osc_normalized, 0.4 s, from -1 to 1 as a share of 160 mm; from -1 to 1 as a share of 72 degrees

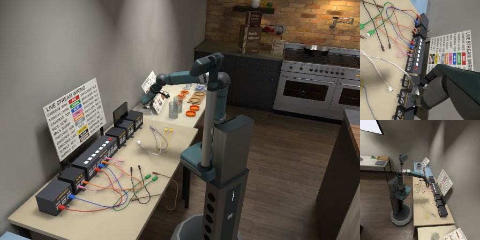R 451 205 1212, 43 -35 -84, 24 93 -26, 7, tips 15 31 124, 16 60 125, 7 45 62. Base. Camera -963 1166 2043, 66 -58 -48, -65 -76 3

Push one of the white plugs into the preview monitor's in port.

[-0.021, 0.011, 0.694, 0.013, -0.015, 0.010, 1.00, 0.000, 0.000, 0.000, 0.000, 0.000, 0.000, 0.000, 0.000, 0.000, 0.000, 0.000, 0.000]
